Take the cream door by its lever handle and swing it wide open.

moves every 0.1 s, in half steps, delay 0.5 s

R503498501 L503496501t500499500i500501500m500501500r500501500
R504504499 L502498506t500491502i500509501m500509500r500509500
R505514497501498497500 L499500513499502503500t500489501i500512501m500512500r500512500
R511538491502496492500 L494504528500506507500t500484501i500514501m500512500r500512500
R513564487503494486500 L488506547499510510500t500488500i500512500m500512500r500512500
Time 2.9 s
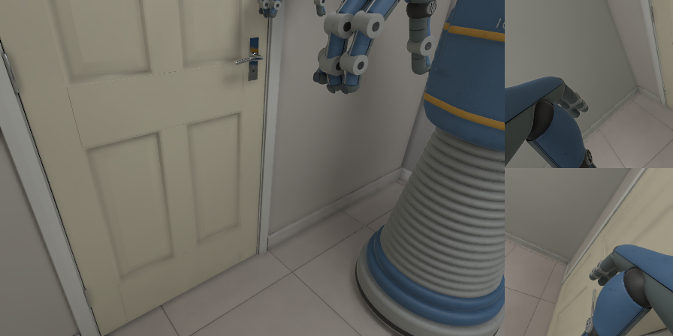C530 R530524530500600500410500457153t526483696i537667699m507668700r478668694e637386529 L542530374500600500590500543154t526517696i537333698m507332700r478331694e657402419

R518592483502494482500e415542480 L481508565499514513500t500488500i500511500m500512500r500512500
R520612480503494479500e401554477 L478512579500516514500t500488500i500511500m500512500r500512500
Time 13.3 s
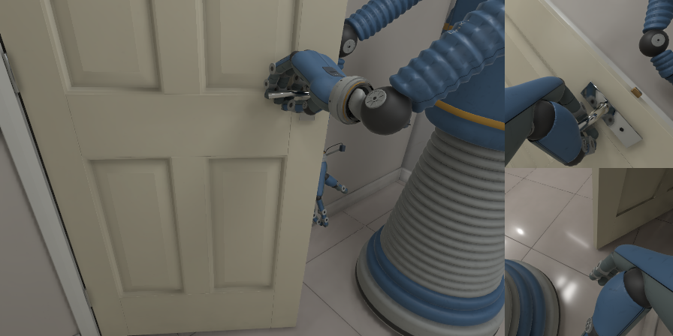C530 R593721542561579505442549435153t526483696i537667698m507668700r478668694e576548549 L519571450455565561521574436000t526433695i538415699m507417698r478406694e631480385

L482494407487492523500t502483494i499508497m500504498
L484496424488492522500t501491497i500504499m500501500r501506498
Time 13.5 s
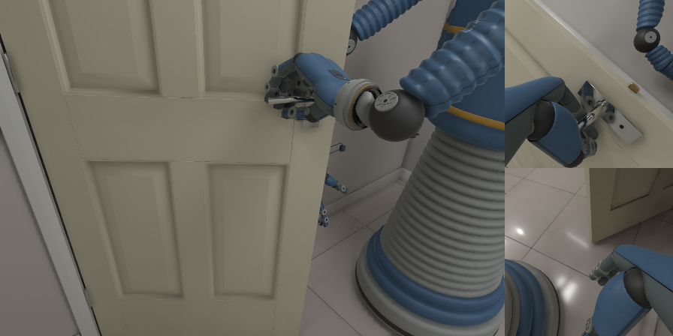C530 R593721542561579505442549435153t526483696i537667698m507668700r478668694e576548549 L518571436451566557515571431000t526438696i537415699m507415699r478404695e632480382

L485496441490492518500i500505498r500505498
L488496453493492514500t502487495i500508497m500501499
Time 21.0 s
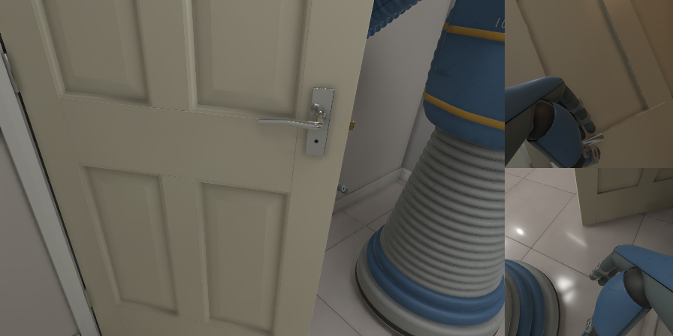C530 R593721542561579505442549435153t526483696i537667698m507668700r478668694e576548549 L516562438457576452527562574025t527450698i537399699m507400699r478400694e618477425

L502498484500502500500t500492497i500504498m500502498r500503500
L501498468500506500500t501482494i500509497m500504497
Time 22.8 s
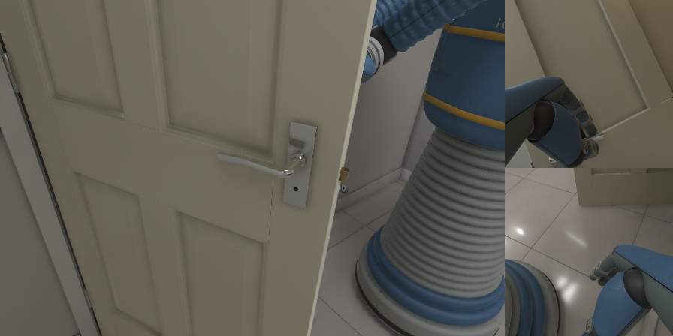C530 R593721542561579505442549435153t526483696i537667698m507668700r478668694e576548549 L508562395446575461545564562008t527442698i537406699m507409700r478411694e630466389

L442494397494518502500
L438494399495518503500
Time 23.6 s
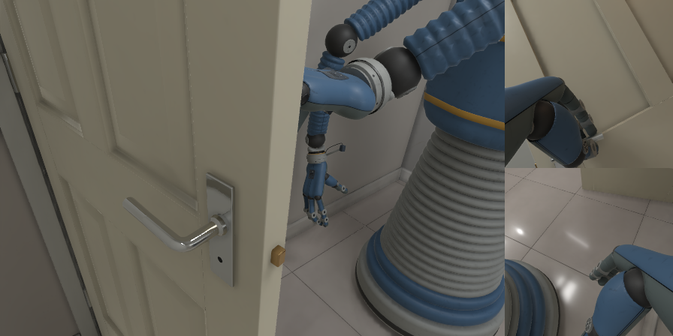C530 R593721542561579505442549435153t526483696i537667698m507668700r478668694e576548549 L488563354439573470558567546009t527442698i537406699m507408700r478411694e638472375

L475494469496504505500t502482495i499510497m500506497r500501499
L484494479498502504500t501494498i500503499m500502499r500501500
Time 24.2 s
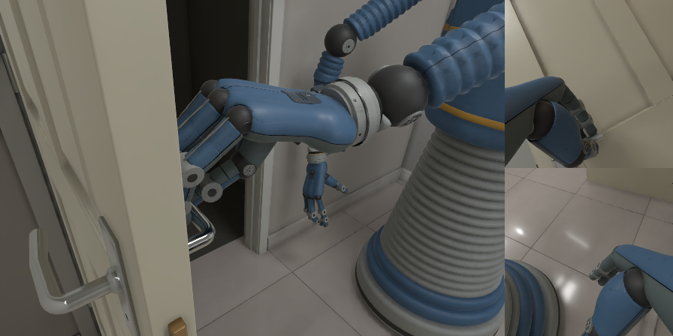C530 R593721542561579505442549435153t526483696i537667698m507668700r478668694e575548549 L473563336435573478563568537008t527441698i537406699m507408700r478411694e636489376

L508494504t499512500i500488500m500488499r500484500
L511490505i500491500r501489499
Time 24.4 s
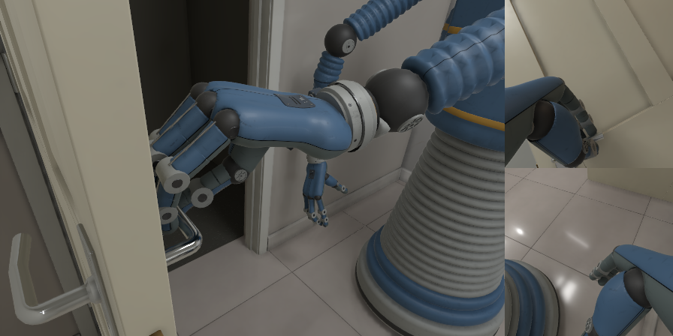C530 R593721542561579505442549435153t526483696i537667698m507668700r478668694e575548549 L470562332434573480564568535009t527442698i537406699m507408700r478411694e635493378

L517482508i500495500r500490500
L528470510m500498500
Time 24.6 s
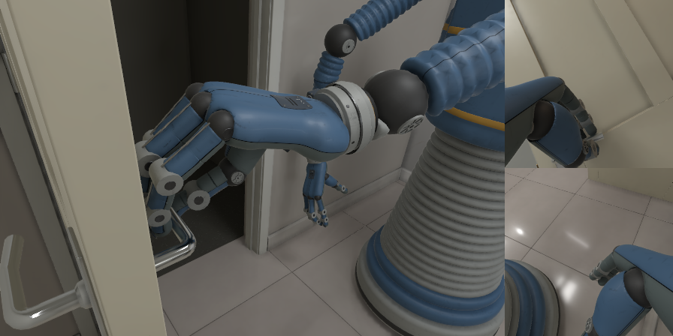C530 R593721542561579505442549435153t526483696i537667698m507668700r478668694e575548549 L469562331434572480564568535013t527444698i537404700m507406701r478410694e635495378

L539456515t500503500i500498500m500497500r500495500
L553440518t500511500i500490500m500489500r500488500
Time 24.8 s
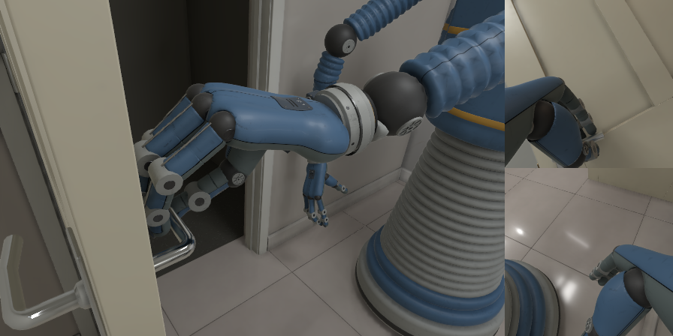C530 R593721542561579505442549435153t526483696i537667698m507668700r478668694e575548549 L469562331434572479563569535017t527446698i537402699m507404701r478407694e634496379

L564430520t500519500i500481500m500483500r500486500
L570424523t501519500i500482500m500482500r500485500
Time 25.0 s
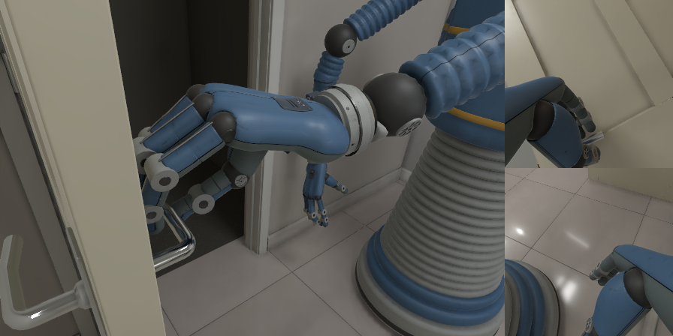C530 R593721542561579505442549435153t526483696i537667698m507668700r478668694e575548549 L469562331433572479563569535029t526452698i537396700m507398700r478399694e635495378

L570424523r500488500e546416460
L565430522t500505500e544426469
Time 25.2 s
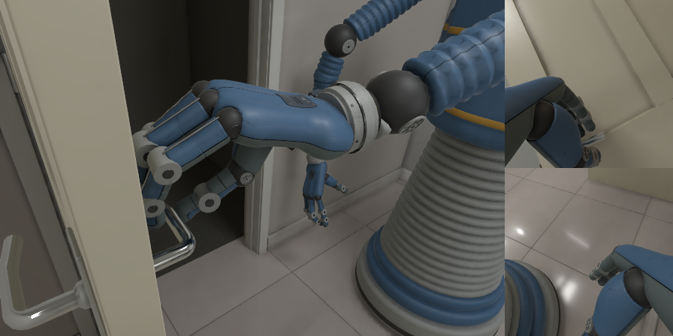C530 R593721542561579505442549435153t526483696i537667698m507668700r478668694e575548549 L471561332433571478562570535036t526456698i537394700m507394700r478394694e636491376

L555438519
L542452513
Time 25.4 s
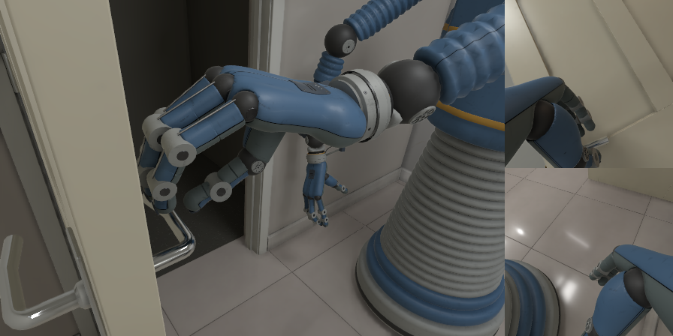C530 R593721542561579505442549435153t526483696i537667698m507668700r478668694e575548549 L475556333433570477562570535043t526459698i537390700m507390700r478389694e639483372

L528468510
L514482507
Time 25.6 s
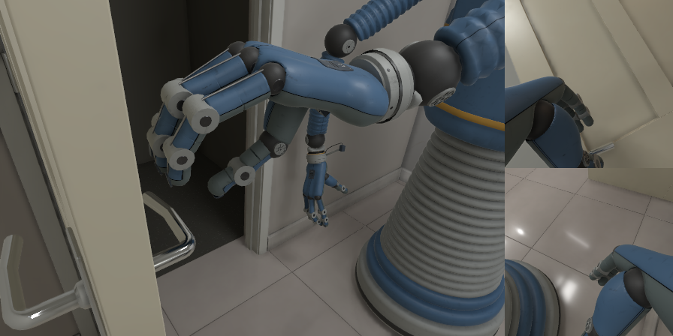C530 R593721542561579505442549435153t526483696i537667698m507668700r478668694e575548549 L479552335432570477561571535064t526470698i537379700m507380700r478381694e643473367

L507492503
hold
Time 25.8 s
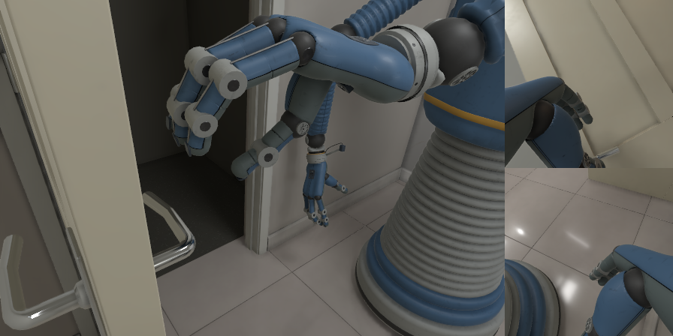C530 R593721542561579505442550435153t526483696i537667698m507668700r478668694e576548549 L487544337432570477561571535079t527478698i537373700m507372700r478372694e649465363

hold
hold
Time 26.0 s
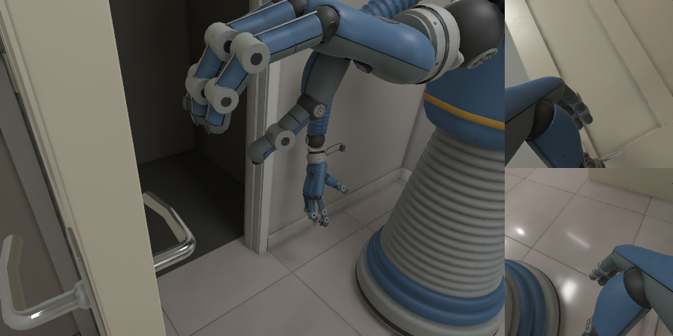C530 R593721542561579505442550435153t526483696i537667698m507668700r478668694e576548549 L491539338433570478562570535080t526478698i537373700m507372700r478372694e652459361

hold
hold
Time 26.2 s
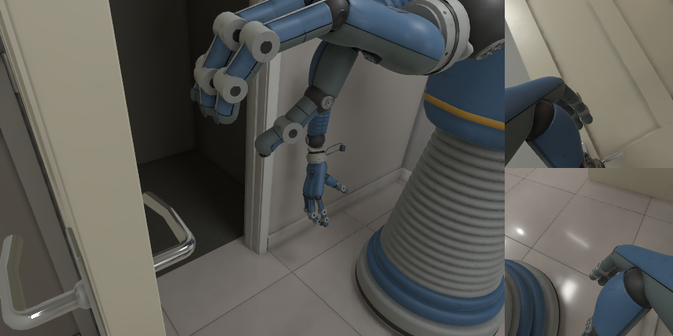C530 R593721542561579505442549435153t526483696i537667698m507668700r478668694e576548549 L492538339433571478562570535080t526478698i537373700m507372700r478372694e653457361

hold
hold
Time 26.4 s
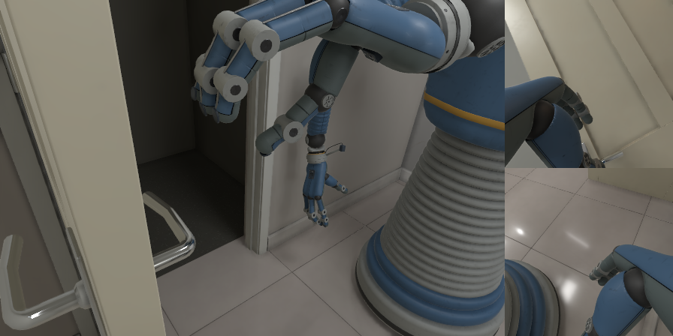C530 R593721542561579505442549435153t526483696i537667698m507668700r478668694e576548549 L492538339433571478563569535080t526478698i537373700m507372700r478372694e654457361

hold
hold
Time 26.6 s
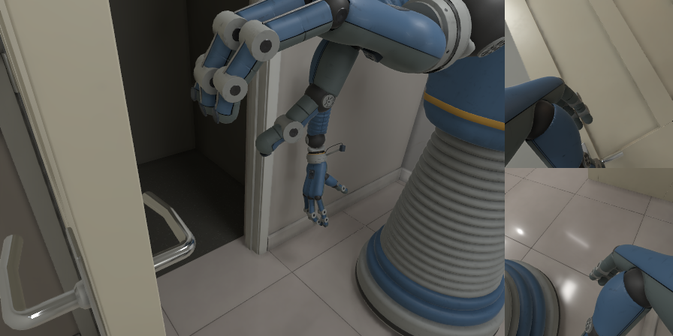C530 R593721542561579505442549435153t526483696i537667698m507668700r478668694e576548549 L492538339433571478563569535080t526478698i537373700m507372700r478372694e654457361

hold
hold
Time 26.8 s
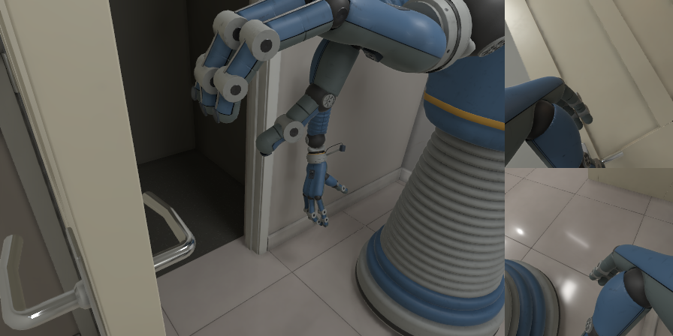C530 R593721542561579505442549435153t526483696i537667698m507668700r478668694e576548549 L493537339433571479563569535080t526478698i537373700m507372700r478372694e654457361

hold
hold
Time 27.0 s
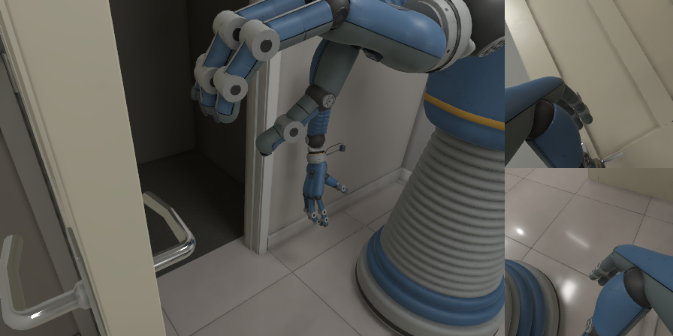C530 R593721542561579505442549435153t526483696i537667698m507668700r478668694e576548549 L493537339433571479563569535080t526478698i537373700m507372700r478372694e654457361

hold
hold
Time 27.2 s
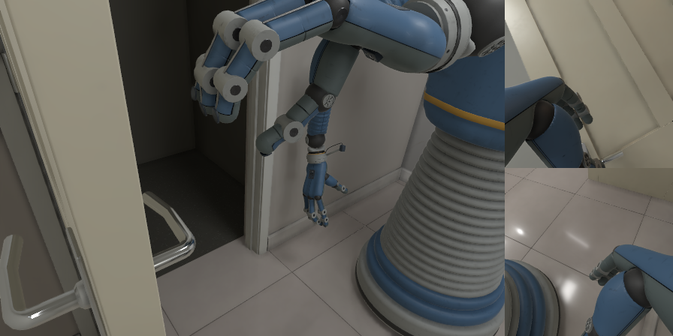C530 R593721542561579505442549435153t526483696i537667698m507668700r478668694e576548549 L493537339433571479563569535080t526478698i537373700m507372700r478372694e654457361

done
